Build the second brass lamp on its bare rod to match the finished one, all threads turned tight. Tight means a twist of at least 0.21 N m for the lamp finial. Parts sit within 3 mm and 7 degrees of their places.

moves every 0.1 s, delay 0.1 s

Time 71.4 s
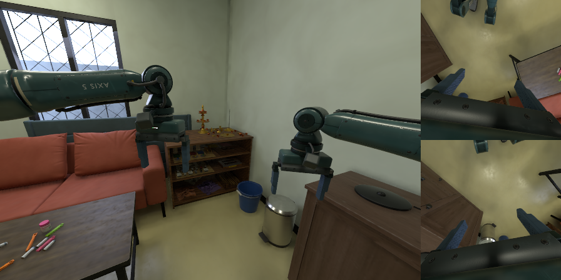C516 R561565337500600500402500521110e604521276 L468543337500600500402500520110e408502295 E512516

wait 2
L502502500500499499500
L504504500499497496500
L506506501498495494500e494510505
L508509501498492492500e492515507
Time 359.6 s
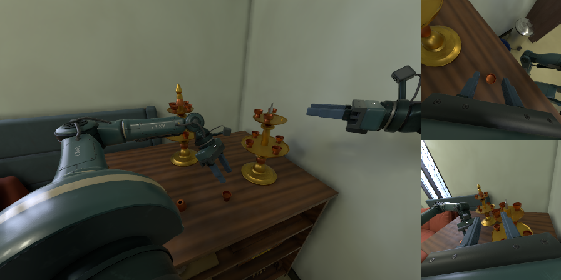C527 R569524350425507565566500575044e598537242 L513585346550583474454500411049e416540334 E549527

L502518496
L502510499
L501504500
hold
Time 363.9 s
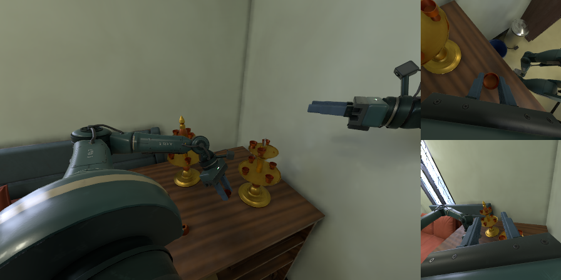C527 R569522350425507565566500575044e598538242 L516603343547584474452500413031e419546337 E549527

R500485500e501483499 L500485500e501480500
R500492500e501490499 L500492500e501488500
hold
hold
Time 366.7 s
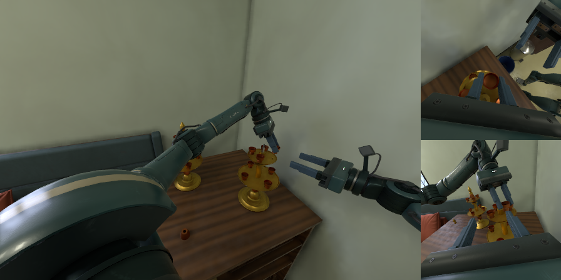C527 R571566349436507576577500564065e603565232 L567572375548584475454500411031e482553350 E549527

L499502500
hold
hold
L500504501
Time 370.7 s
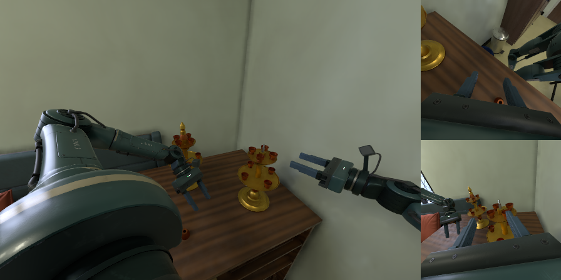C527 R571566349436507576577500564065e603565232 L490614340554571454436500423056e412532330 E549527

L462537494499503498500
L468535494
L474533494499502499500
L485530494
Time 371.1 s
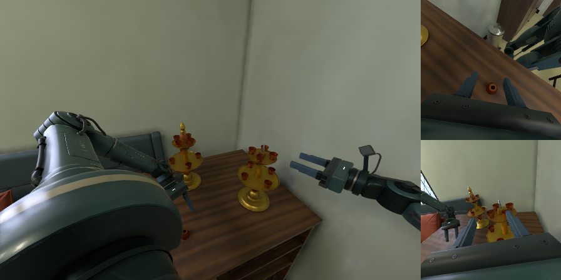C527 R571566349436507576577500564065e603565232 L476629338554569452433500425056e412534330 E549527

L495525495
L500518496
L502511498
hold
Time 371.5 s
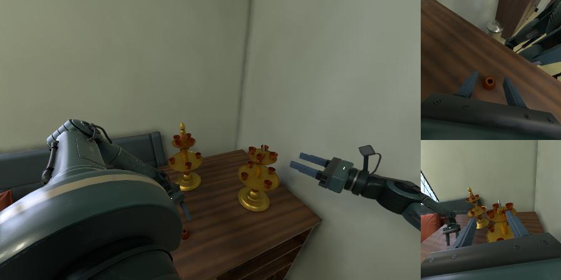C527 R571566349436507576577500564065e603565232 L473638336554568451432500426056e414540332 E549527

L500501499
hold
L500500500
L501501500
L502503498
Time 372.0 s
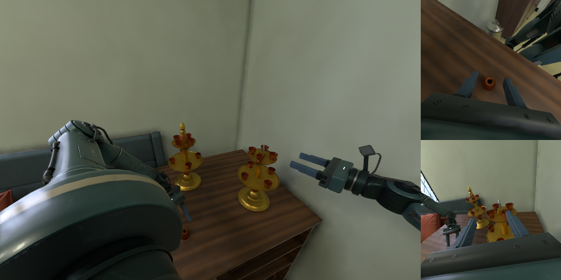C527 R571566349436507576577500564065e603565232 L473639336554568451432500426056e414540333 E549527

L503507496
L503513495
L502517496
L501519498
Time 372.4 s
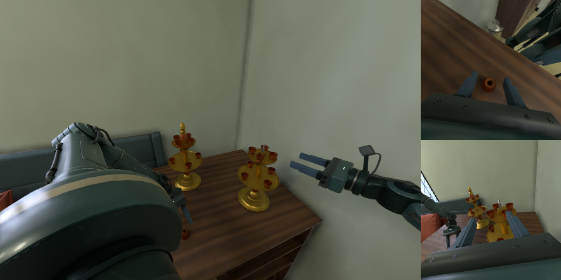C527 R571566349436507576577500564065e603565232 L475642334554568451432500426056e415543333 E549527

L501517499
L500512500
L500507500
L500504500
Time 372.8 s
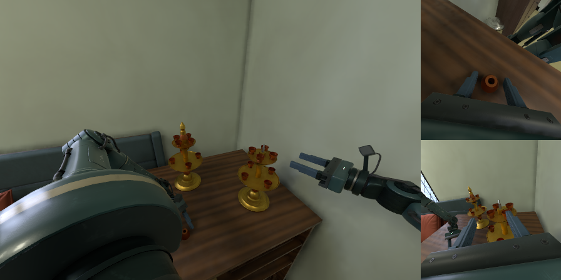C527 R571566349436507576577500564065e603565232 L475649334554568451432500426056e417548335 E549527

hold
hold
L499500500500500500460
L499500500500500500460
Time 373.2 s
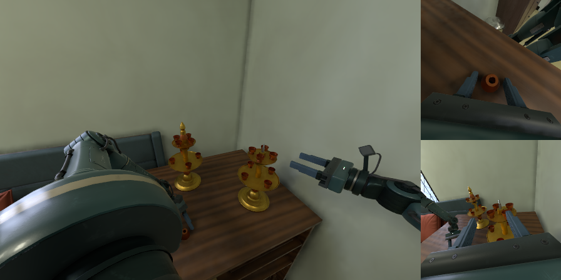C527 R571566349436507576577500564065e603565232 L475650334554568451432500426056e417549335 E549527

L500500500500500500460
L500500500500500500460
L501500500500500500490
L500500500500500500490
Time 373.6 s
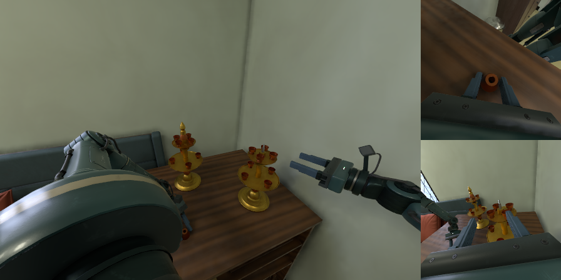C527 R571566349436507576577500564065e603565232 L475650334554568451432500426039e417549335 E549527

L500500500500500500490
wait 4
L500494500
L501486500
L505474503500499500500
L510464506500497500500
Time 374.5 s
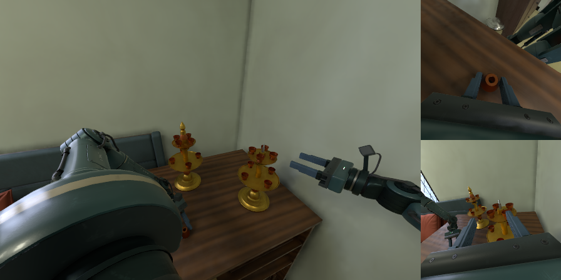C527 R571566349436507576577500564065e603565232 L475646334554568451433500426039e416546334 E549527

L520458511500494500500
L529457515500491500500
L534458519499489499500
L535459520500488499500
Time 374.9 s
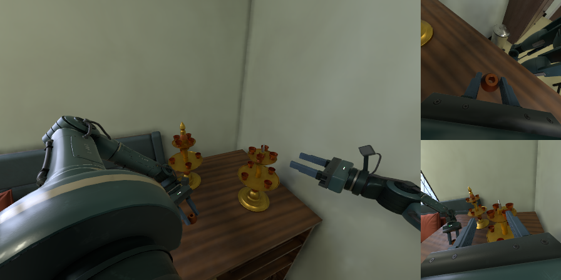C527 R571566349436507576577500564065e603565232 L484629339558569457441500420039e413537332 E549527

L536458520500488499500
L535459519500489500500
L535459519500489500500
L535459520500488499500
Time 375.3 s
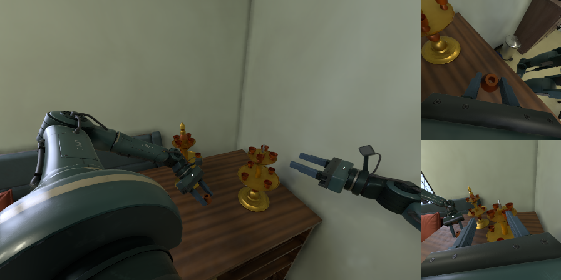C527 R571566349436507576577500564065e603565232 L499611347565569467455500411039e412533330 E549527

L536458520499488499500
L535459520499488499500
L535459520500488500500
L535458520500488500500
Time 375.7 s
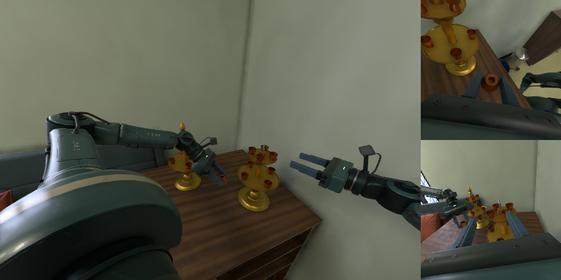C527 R571566349436507576577500564065e603565232 L514594356570568479471500404039e414534332 E549527

L534458519499488499500
L534459519499488499500
L534459520500488500500e531539520
L535460520500487500500e539533521
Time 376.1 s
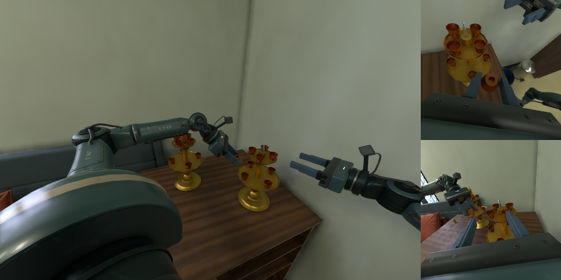C527 R571566349436507576577500564065e603565232 L529576364572568491487500401039e420546338 E549527

L538464521500487500500e548525522
L540469522499487500500
L541477522499486500500
L538486521500487500500
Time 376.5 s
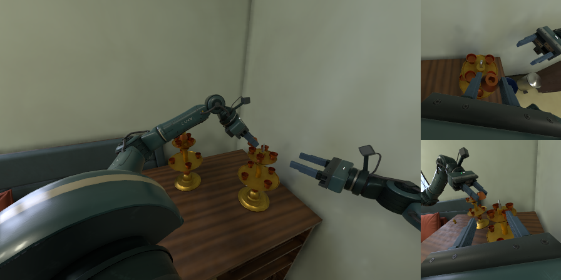C527 R571566349436507576577500564065e603565232 L545561373573569504506499400039e440557347 E549527

L531496517501489500500
L522502513501492500500
L513507507500495499500
L504508503
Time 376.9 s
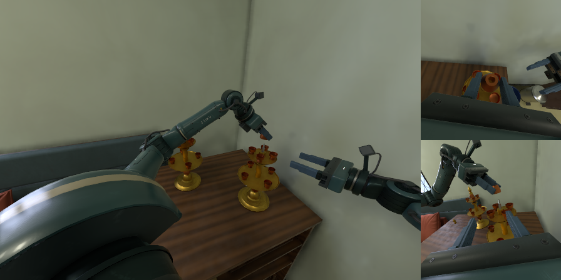C527 R571566349436507576577500564065e603565232 L557559380571569515521500402039e456559350 E549527

L500506500500500500500
L499502500
hold
hold
L499504501
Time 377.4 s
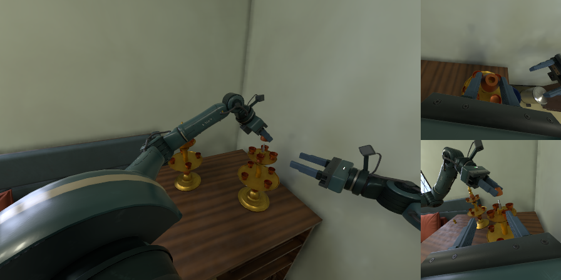C527 R571566349436507576577500564065e603565232 L558562381571568516522500402039e456560350 E549527

L499508501
L499512501
L500513500
L500514500
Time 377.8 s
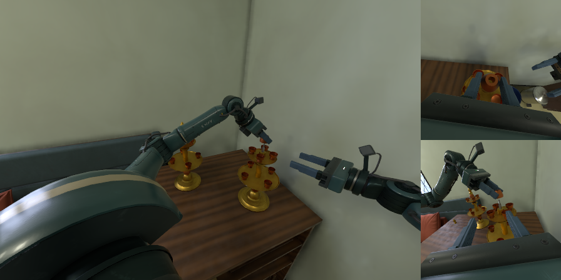C527 R571566349436507576577500564065e603565232 L558565381571568516521500402039e455561350 E549527

L500513500
L499513500
L499513500
L500513499
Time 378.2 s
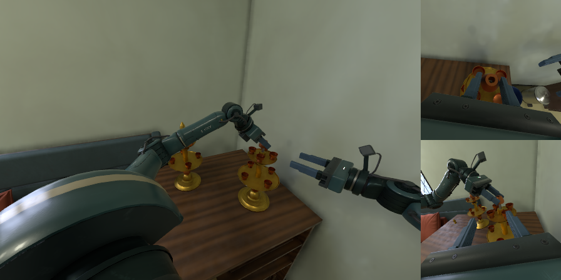C527 R571566349436507576577500564065e603565232 L558570381571568516521500402039e454563349 E549527

L500513500
L500511500
L500508500
hold
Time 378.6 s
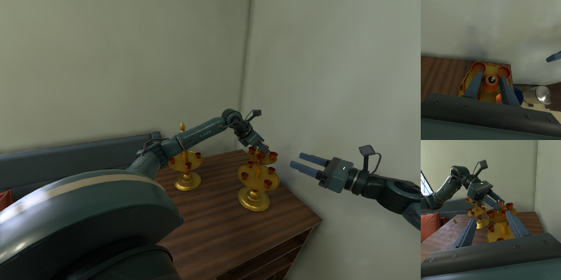C527 R571566349436507576577500564065e603565232 L558576381571568515521500402039e452564348 E549527

hold
hold
L500503500500500500512
L499502500
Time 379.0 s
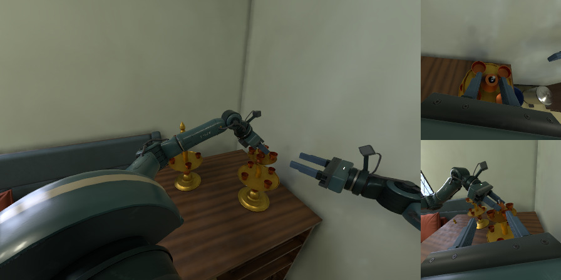C527 R571566349436507576577500564065e603565232 L558576381572568516521500402039e452565348 E549527

L498497499
L495488499
L488483497
L480481496
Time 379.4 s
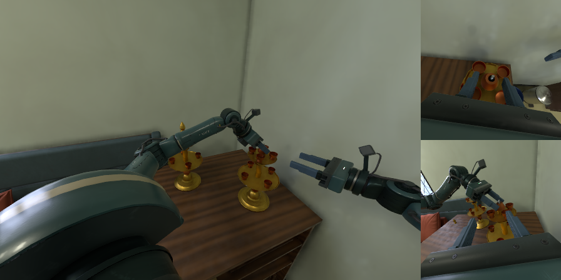C527 R571566349436507576577500564065e603565232 L556574381572568516521500402051e451564348 E549527

L470479492499499501500
L464479488499497503493
L460481481498493506500
L458482475497490509500
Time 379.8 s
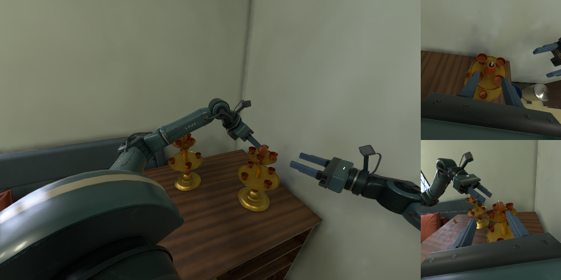C527 R571566349436507576577500564065e603565232 L543565376569570518525500403045e441558347 E549527

L457482471497488510500
L456483469496487511500
L456483468495486511500
L457483468494486511500
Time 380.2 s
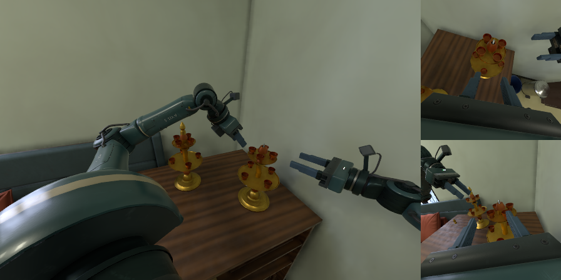C527 R571566349436507576577500564065e603565232 L524558364554580525542500409044e429549343 E549527

L457483468493487511500
L456484469493487511500
L454485471493488510500
L452487472494489508500
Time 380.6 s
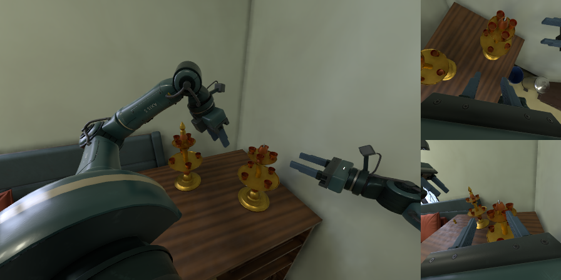C527 R571566349436507576577500564065e603565232 L506551351536589527560500420044e424544340 E549527

L449489476494492507500
L447491480495494506500
L446495485497497504500e450480440
L445498490498499502500e455490434
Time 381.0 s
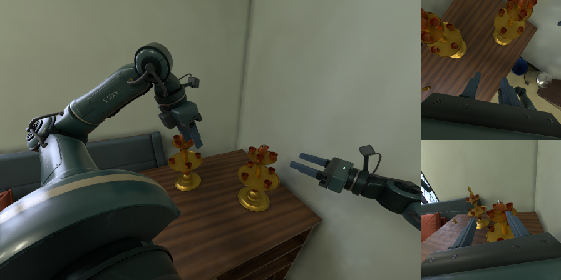C527 R571566349436507576577500564065e603565232 L484548341525594524568501427044e409536327 E549527

L445502496499502501500e464504436
L446505501501504500500
L446509506502507499500
L448511510503509498500
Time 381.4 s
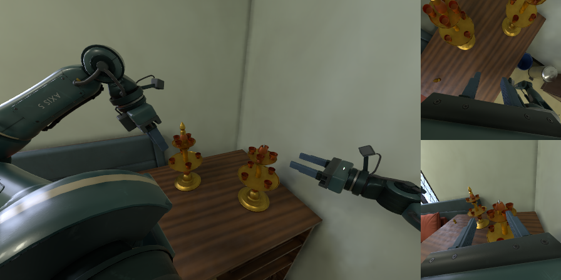C527 R571566349436507576577500564065e603565232 L461549339526594523566500424044e393536299 E549527

L448513513503510497500
L449513514503510496500
L449514514504510496500e500526481
L451515514504510496500
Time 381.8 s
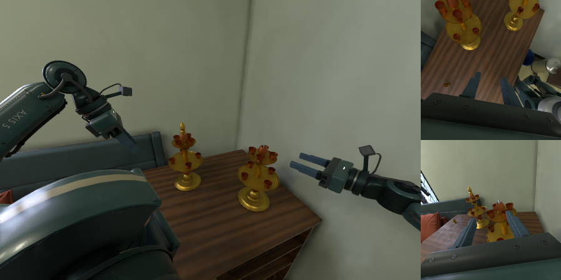C527 R571566349436507576577500564065e603565232 L439555345536591522554499416044e389547282 E549527

L451518515502509497500
L453521516501508499500
L455525517501505501500
L457528518500503502500e501505503
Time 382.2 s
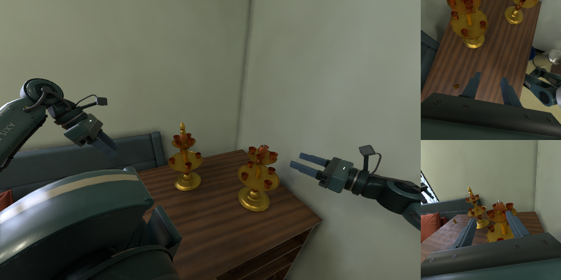C527 R571566349436507576577500564065e603565232 L419563351543588519542499409044e389555278 E549527

L459533519499500504500e501504506
L462536519498498506500e501503508
L465539520498495508500
L469542521497493509500
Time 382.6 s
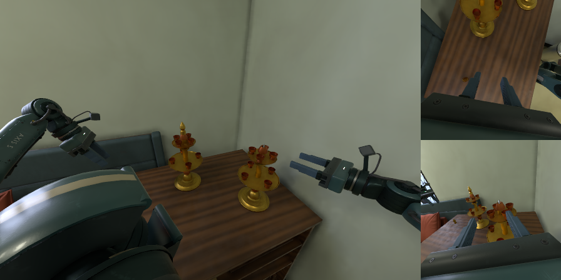C527 R571566349436507576577500564065e603565232 L402579358539591517543499410044e390557280 E549527

L472545521495490510500
L475546521494488512500e502500516
L477547520494488512500e503502519
L479547520493487512500e504501524
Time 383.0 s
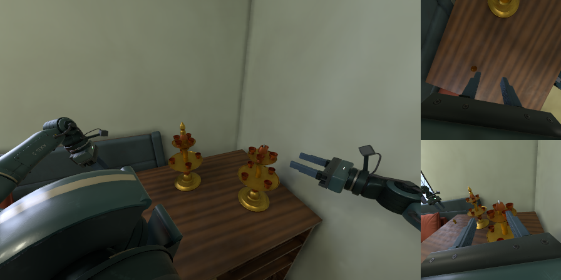C527 R571566349436507576577500564065e603565232 L392596365525596515553499415044e390557285 E549527

L479548520492487512500e506500529
L480547520492487511500e509502532
L483544518493489510500e511503533
L488538516495491508500e511503530
